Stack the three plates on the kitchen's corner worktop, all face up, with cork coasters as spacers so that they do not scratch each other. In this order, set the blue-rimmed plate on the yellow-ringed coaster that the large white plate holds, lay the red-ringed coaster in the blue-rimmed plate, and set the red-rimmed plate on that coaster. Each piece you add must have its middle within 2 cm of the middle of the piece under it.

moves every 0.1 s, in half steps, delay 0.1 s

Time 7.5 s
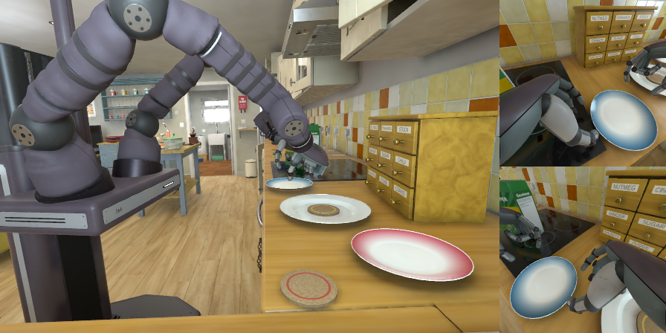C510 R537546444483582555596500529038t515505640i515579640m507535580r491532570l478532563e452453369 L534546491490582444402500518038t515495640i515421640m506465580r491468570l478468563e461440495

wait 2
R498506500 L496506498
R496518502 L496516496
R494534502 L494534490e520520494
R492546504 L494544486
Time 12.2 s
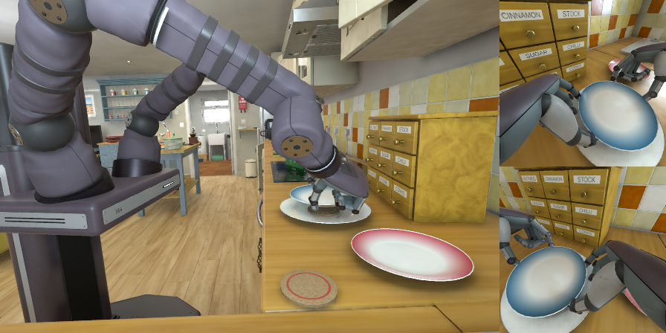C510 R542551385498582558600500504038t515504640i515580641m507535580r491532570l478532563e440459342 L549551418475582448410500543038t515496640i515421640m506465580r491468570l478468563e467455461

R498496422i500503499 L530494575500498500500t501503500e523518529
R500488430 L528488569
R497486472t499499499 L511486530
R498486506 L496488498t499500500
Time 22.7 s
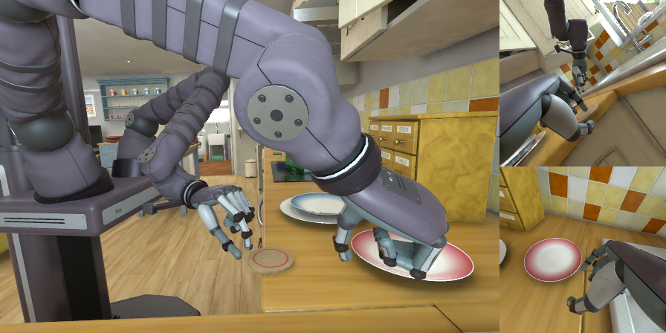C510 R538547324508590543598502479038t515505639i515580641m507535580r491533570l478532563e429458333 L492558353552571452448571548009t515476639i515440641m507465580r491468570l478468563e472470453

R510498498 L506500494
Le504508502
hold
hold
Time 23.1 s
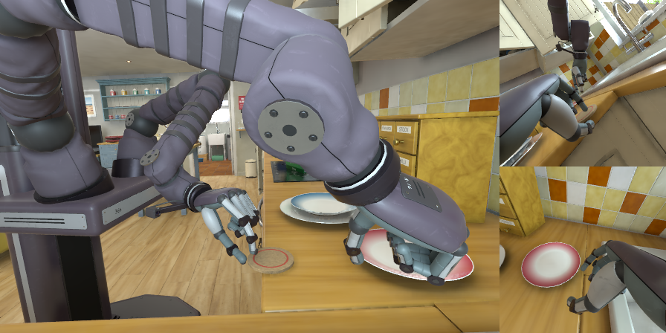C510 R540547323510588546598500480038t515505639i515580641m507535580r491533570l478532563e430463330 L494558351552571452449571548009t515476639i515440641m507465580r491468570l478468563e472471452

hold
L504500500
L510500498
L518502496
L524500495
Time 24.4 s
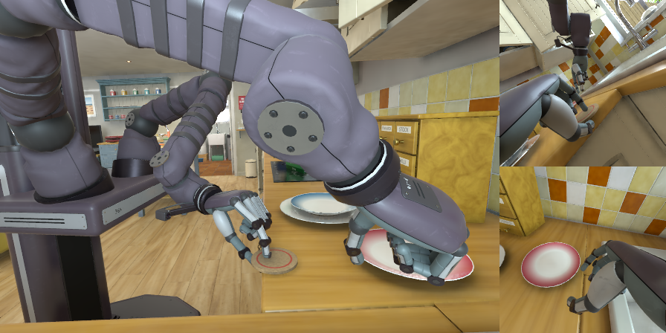C510 R540547323510588546598500480038t515505639i515580641m507535580r491533570l478532563e430463330 L499559350552571452448571548008t515476639i515441641m507465580r491468570l478468563e473473453

Lt500496500i500504500
Lt500499500i500501500
Lt500496499i501504498m500500499r500500499l500500499
Lt500492498i501508496m500500496r500500496l500500497
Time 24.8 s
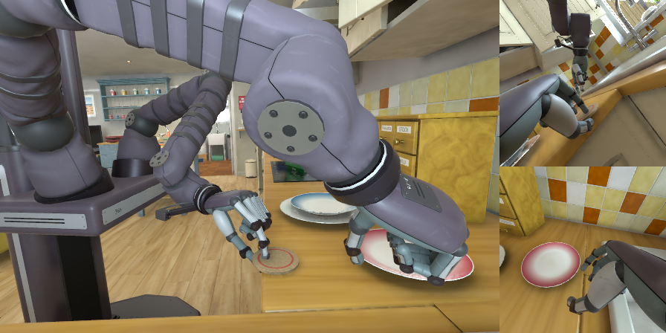C510 R540547323510588546598500480038t515505639i515580641m507535580r491533570l478532563e430463330 L499559350552571451448571548002t515472640i515445641m507465580r491468570l478468563e473473453

Lt500491497i501510495
Li501510496m500500496r500500496l500500497
Lt501491498i501510497m500500496r500499496l500499497
Lm500500496l500499497
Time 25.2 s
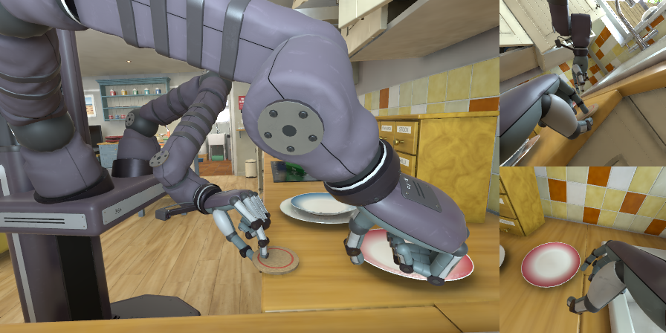C510 R540547323510588546598500480038t515505639i515580641m507535580r491533570l478532563e430463330 L499559350552570451449571548000t515470639i515446639m507465576r491468566l478468560e473473453

Lm500500496r500499497l500499497
L498498502m500500496r500499497l500499497
L500490502
L502478500m500499496r500499497l500499497
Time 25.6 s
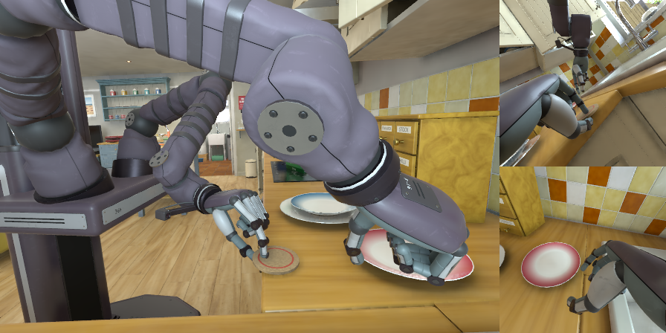C510 R540547323510588546598500480038t515505639i515580641m507535580r491533570l478532563e430463330 L499559350552570451449571548000t515470639i515446640m507465571r491467562l478467556e473473453

L504456498
L506436494t501491498i502510497r500499498l499499498
L508422494t500491498m500498498r500498498l499499499
L506422494i501508497l499499499e489454522
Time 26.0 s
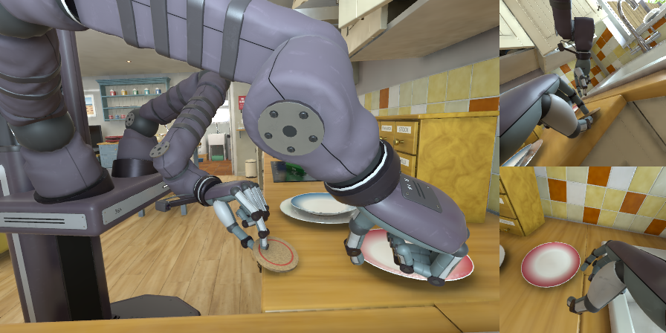C510 R540547323510588546598500480038t515505639i515580641m507535580r491533570l478532563e430463330 L500553349552570451449571548000t516467639i516450639m507464567r491465559l478466553e472468454

L506434496i501509496
L504452498
L502474498
Lt501493498
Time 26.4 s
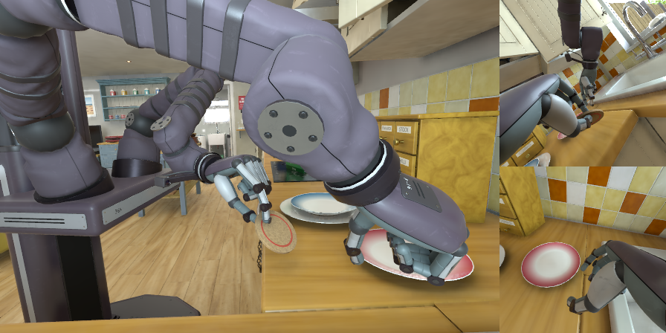C510 R540547323510588546598500480038t515505639i515580641m507535580r491533570l478532563e430463330 L501542348552571452448571548000t515466639i516450640m507462565r491464557l477465552e470461458

hold
hold
hold
L504494512
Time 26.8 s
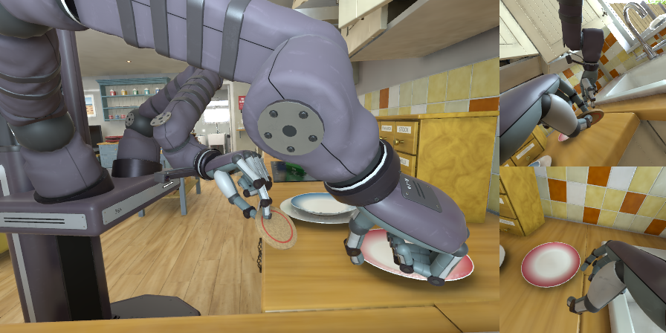C510 R540547323510588546598500480038t515505639i515580641m507535580r491533570l478532563e430463330 L501541348552571452448571548000t516466639i516450640m507462565r491464557l477465552e469461458

L513492524500498500500
L527486545500496500500
L540482565500494500500
L556478587500490500500
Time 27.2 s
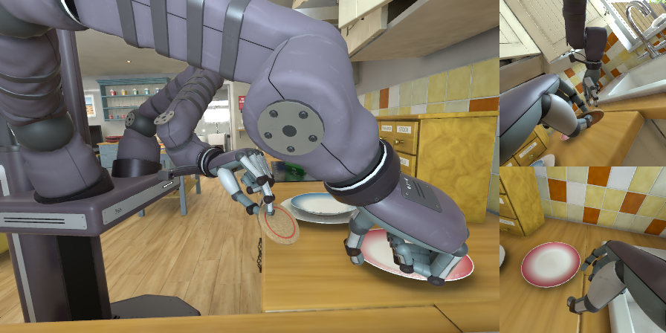C510 R540547323510588546598500480038t515505639i515580641m507535580r491533570l478532563e430463330 L503540351552571452448571548000t516466639i516450640m507462565r491464557l477465552e470459460

L564476600500488500500e508472576
L571478610500488500500
L573480612500488500500
L573486614500488500500
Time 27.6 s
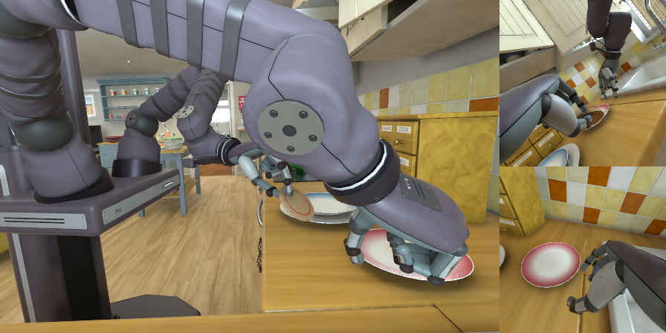C510 R540547323510588546598500480038t515505639i515580641m507535580r491533570l478532563e430463330 L514536367555571455445571545000t516466639i516450640m507462565r491464557l477465552e471454473

L571492614500488500500
L573498614500488500500
L571504612500488500500e500496566
L565512600500488500500e505506558
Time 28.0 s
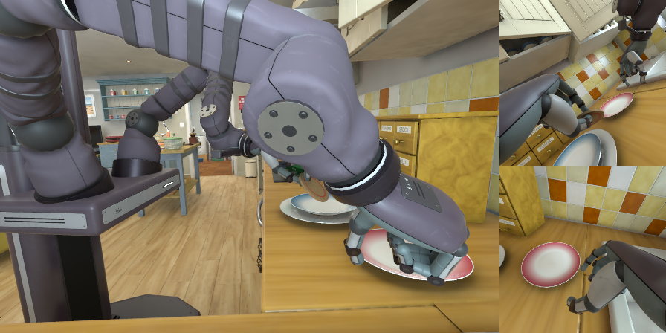C510 R540547323510588546598500480038t515505639i515580641m507535580r491533570l478532563e430463330 L527535386558571459442571541000t516466639i516450640m507462565r491464557l477465552e470450486

L552520583500490500500
L535532555
L519542530t500495499i500508497
L506544512502498500500t500498500i500503499
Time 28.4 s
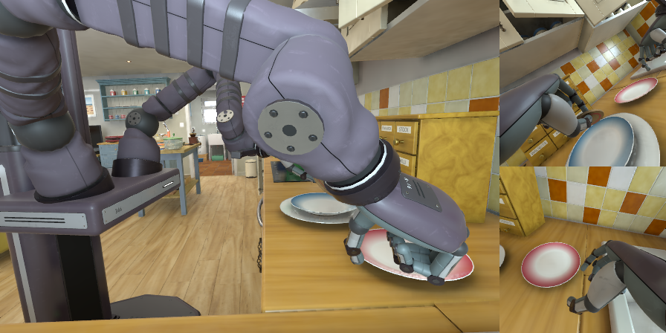C510 R540547323510588546598500480038t515505639i515580641m507535580r491533570l478532563e430463330 L537538401560571463440570537000t516466639i516450640m507462565r491464557l477465552e471451494

L500538504502498504500t500501500i500499500
L500526502506498510500t500503500i501497500
L502520500512500520500t500505500i501495500
L504516500519500528500
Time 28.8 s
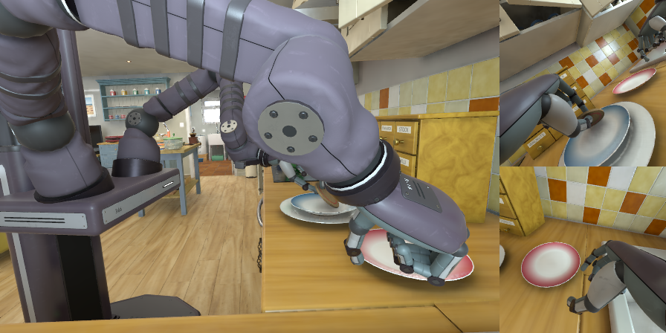C510 R540547323510588546598500480038t515505639i515580641m507535580r491533570l478532563e430463330 L538545403558573464438568538000t516467639i516448640m507462565r491464557l477465552e473455493

L504516498523500535500i500497500
L504514498523500539500
L504508498523500541500
L504504498521500537500
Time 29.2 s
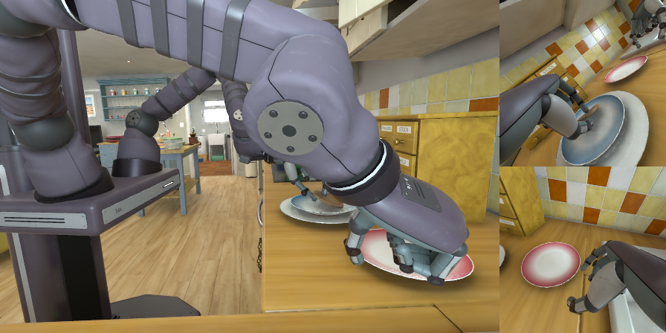C510 R540547323510588546598500480038t515505639i515580641m507535580r491533570l478532563e430463330 L538550403544586474426551545003t516471639i516444640m507462565r491464557l477465552e470450489

L504500496519500532500
L502500496515500524500
L500502498510500518500t500503499i500495500m500501504r500502503l500501502e479486451
L496506504510500518500t500514499i500482500m500501507r500503507l501502505e485494464
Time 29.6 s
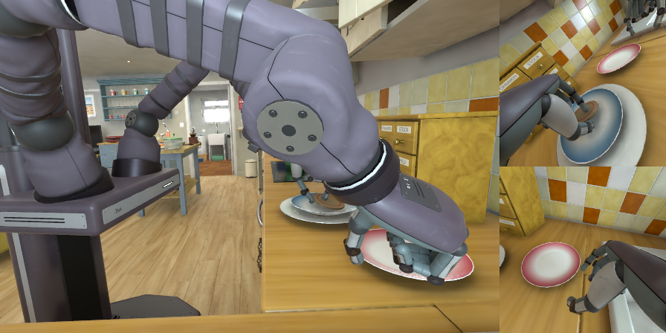C510 R540547323510588546598500479038t515505639i515580641m507535580r491533570l478532563e430463330 L539551403526595485419530550008t516476640i516443640m507462565r491464557l477465552e464444479

L496504504508500516500t500517499i500480500m500501507r500504508l501502505e491498476
L498496502506500514500t499513500i499487500m500500507r500502508l501501506
L496492500506500512500t499504500i499498500m500501507r500501506l500501505
L494498504506500512500t499499501i499503501m500501506l500501505
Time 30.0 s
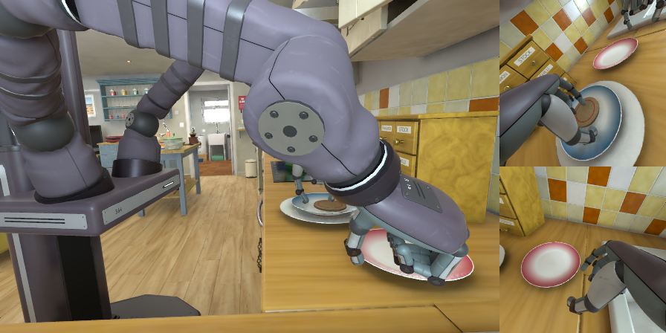C510 R540547323510588546598500480038t515505639i515580641m507535580r491533570l478532563e430463330 L538551403517598490416520551033t516491639i516424640m507463573r491468566l478467558e462442474

L492500506504500510500r500500502l500501503
L492500506504502508500m500501502
L492498504502502506500
L494498506504500508500
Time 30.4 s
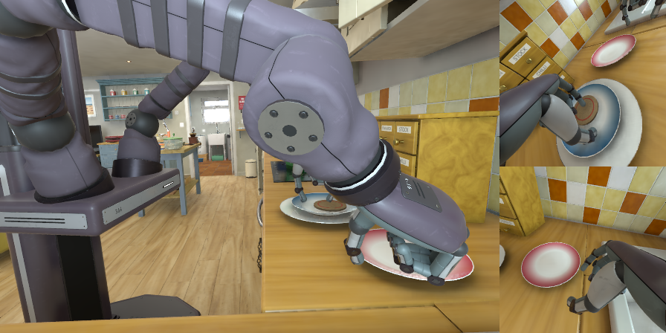C510 R540547323510588546598500480038t515505639i515580641m507535580r491533570l478532563e430463330 L537551403511599493415513552030t514490640i515426641m507465579r491468570l478468562e466445480

L492498504504500508500
L494498504504500510500
L494496504504500510500
L496492504
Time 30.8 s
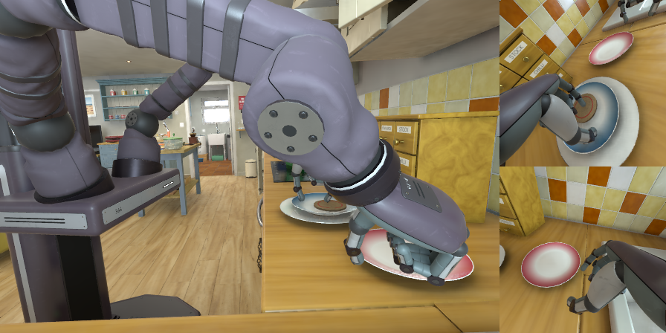C510 R540547323510588546598500480038t515505639i515580641m507535580r491533570l478532563e430463330 L536551404507600496415508552029t514490640i515426641m507465580r491468570l478468563e468447484

L496484502
L498472502
L498464504
L498470504
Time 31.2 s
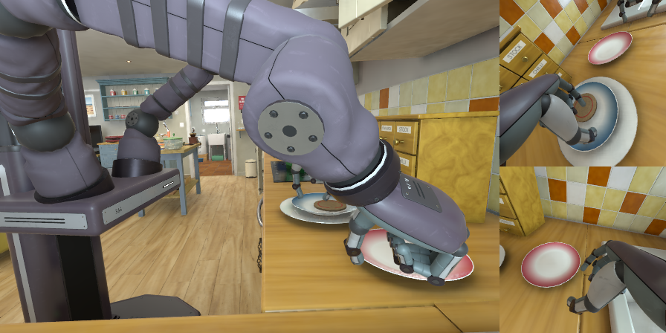C510 R540547323510588546598500480038t515505639i515580641m507535580r491533570l478532563e430463330 L535549404504600497415505552029t514490640i515426641m507465580r491468570l478468563e469448486

L498482500500500500500
hold
hold
L498498502
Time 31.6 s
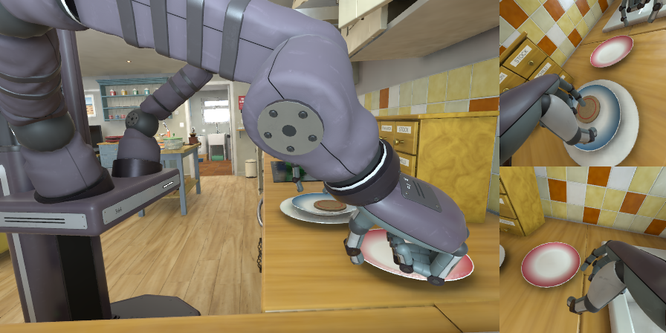C510 R540547323510588546598500480038t515505639i515580641m507535580r491533570l478532563e430463330 L536545404504600497415505552029t514490640i515426641m507465580r491468570l478468563e468447487

hold
L504498500502500502500
L514498498504500506500
L530496489508500512500
L544496485512500520500e539562477
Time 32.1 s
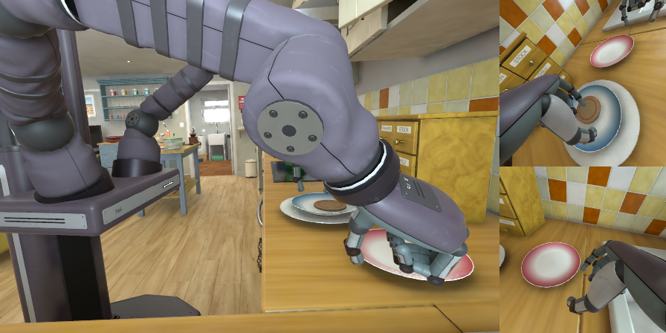C510 R540547323510588546598500480038t515505639i515580641m507535580r491533570l478532563e430463330 L536545404503600499415503552029t514490640i515426641m507465580r491468570l478468563e469448487

L557494479515500526500
L563494476517500528500
L555498477515500526500
L544504483512502520500
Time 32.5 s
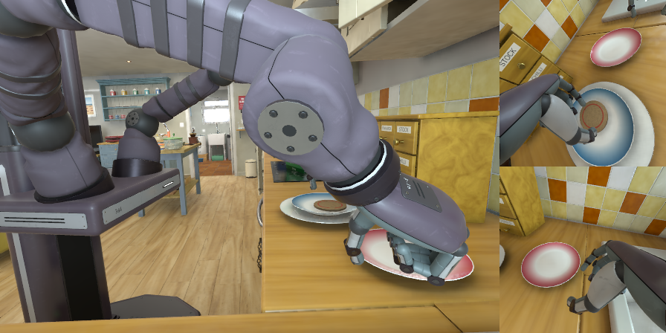C510 R540547323510588546598500479038t515505639i515580641m507535580r491533570l478532563e430463330 L545545401489599507415487551029t514490640i515426641m507465580r491468570l478468563e476461482

L526516489506500512500e519572458
L512526498502500506500
L498528506
L488524510
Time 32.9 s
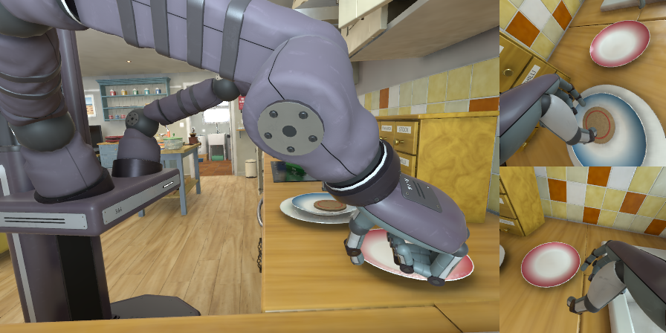C510 R540547323510588546598500479038t515505639i515580641m507535580r491533570l478532563e430463330 L550547398479597512417476551029t514490640i515426641m507465580r491468570l478468563e480473473

L482514512
L478510513
L480506512
L480506510
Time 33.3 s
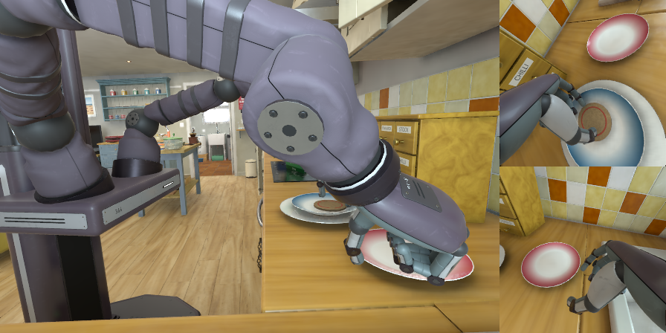C510 R540547323510588546598500480038t515505639i515580641m507535580r491533570l478532563e430463330 L548551400479597512417476551029t514490640i515426641m507465580r491468570l478468563e480473476

L486504508
Li501499500
L498498504
L500490502
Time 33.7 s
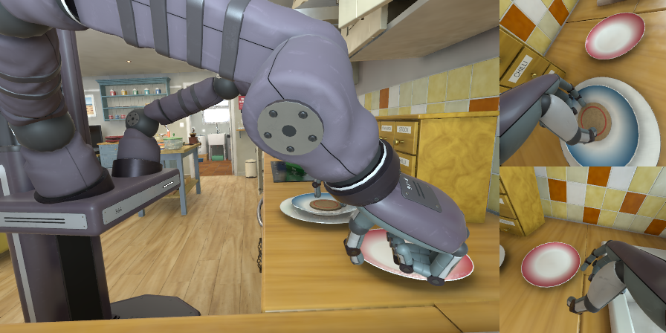C510 R540547323510588546598500480038t515505639i515580641m507535580r491533570l478532563e430463330 L546551401480597512417476551029t514490640i515427641m507465580r491468570l478468563e480471478

L504476500
L506464498
L506464498
L504472498
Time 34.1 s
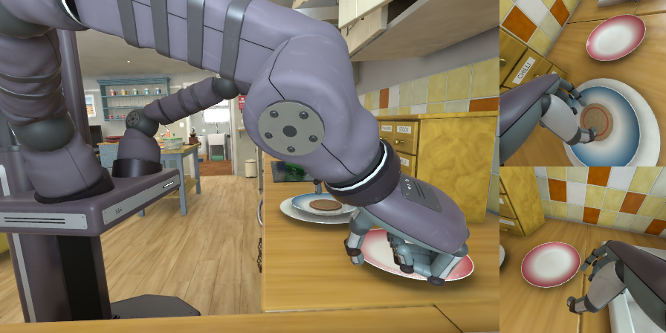C510 R540547323510588546598500480038t515505639i515580641m507535580r491533570l478532563e430463330 L547548401479597512417476551029t514490640i516426641m507465580r491468570l478468563e480470477

hold
hold
hold
L498488502t500506500i499494500
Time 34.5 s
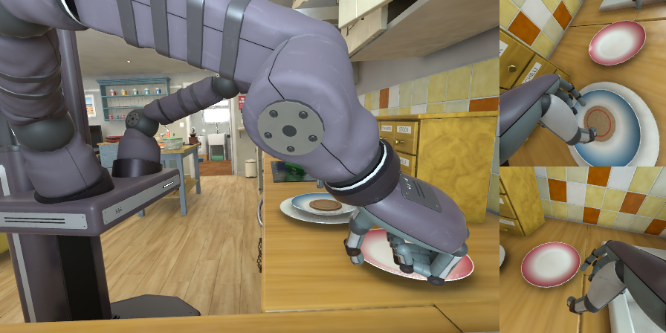C510 R540547323510588546598500480038t515505639i515580641m507535580r491533570l478532563e430463330 L547545400479597512417476551029t514490640i516426641m507465580r491468570l478468563e479470477

R500498502 L498480498498498500500
R502498500 L502478490494492498500
R506498500 L504484482490486496500i500499500
R512498500 L509492472484480496500
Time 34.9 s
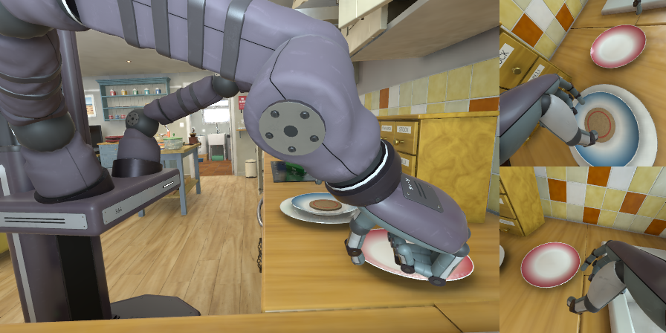C510 R541547323510588546598500479038t515505639i515580641m507535580r491533570l478532563e430463330 L548542399479597510416477549038t514495640i515421641m507465580r491468570l478468563e479469477

R516498500 L511494462478474495500
R518498500 L513498456474470495500
R520498500 L513498452472468493500
R520498500 L513500450472466493500
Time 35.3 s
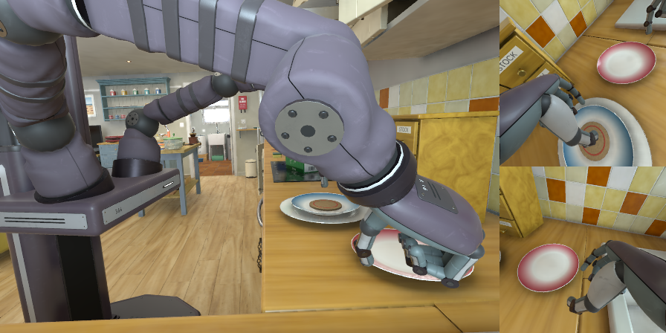C510 R544548323509588546598500480038t515505639i515580641m507535580r491533570l478532563e432465331 L550542391482598495409485538038t514496640i515421641m507465580r491468570l478468563e479469475

R520498500 L511500450472466493500
R520498498 L511504450472466495500
R520498498 L511508450472466495500
R520498500 L511512452470466493500
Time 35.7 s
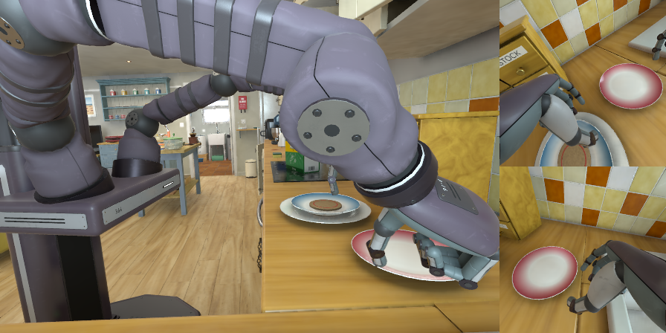C510 R548548322510588546598500480038t515505639i515580641m507535580r491533570l478532563e435468332 L553542381488596475402493520038t514496640i515421641m507465580r491468570l478468563e478469473

R520498500 L509516452472468493500e489498460
R518496500 L507518460474470493500
R516498500 L505520468478474495500
R510498500 L504518480484480496500
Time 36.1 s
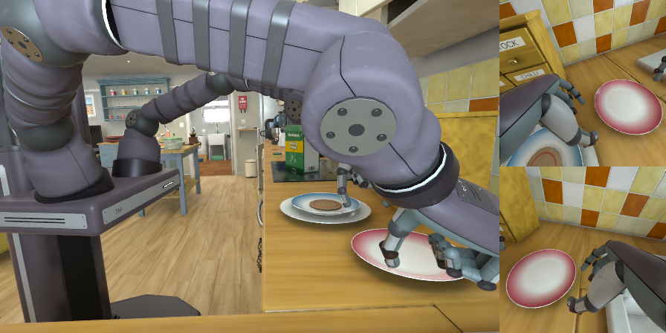C510 R551548321509588546598500480038t515505639i515580641m507535580r491533570l478532563e438471333 L555545372498591459400499502038t514496640i515421641m507465580r491468570l478468563e476468467

R506498500 L502514490490486498500
R502498502
hold
L498498500
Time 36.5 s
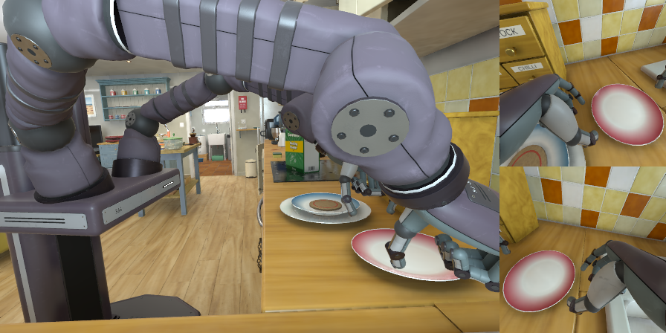C510 R553548321509588546598500480038t515505639i515580641m507535580r491533570l478532563e440473334 L556548370502589454400500494038t514496640i515421641m507465580r491468570l478468563e475468463

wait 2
R498504504 L498506500
R500514506 L498514498
R500528508500498500500 L500530494
R502538510 L502538490498500498500
